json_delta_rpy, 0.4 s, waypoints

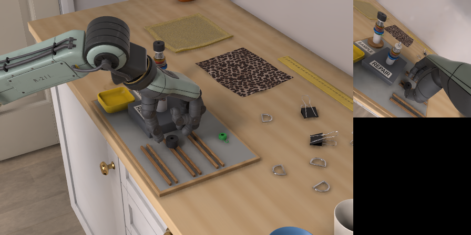R 550 -83 954, 0 0 -100, 95 31 0, 36, tips 19 29 149, 31 84 150, 8 84 150, -14 49 77. Camera 369 -949 1582, 18 81 -56, 97 -23 -2

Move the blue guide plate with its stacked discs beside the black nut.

{"arm": {"position": {"x": 0.5, "y": 29.6, "z": 78.5}, "rotation": {"roll": -0.4, "pitch": 0.2, "yaw": 0.6}, "grip": 0.40, "thumb": {"thumb_x": 0.0, "thumb_y": -5.1, "thumb_z": 0.0}, "index": {"index_x": 0.0, "index_y": 4.3, "index_z": -0.8}, "middle": {"middle_x": 0.0, "middle_y": 3.8, "middle_z": -0.6}, "ring": {"ring_x": 0.0, "ring_y": 0.1, "ring_z": 1.3}}}
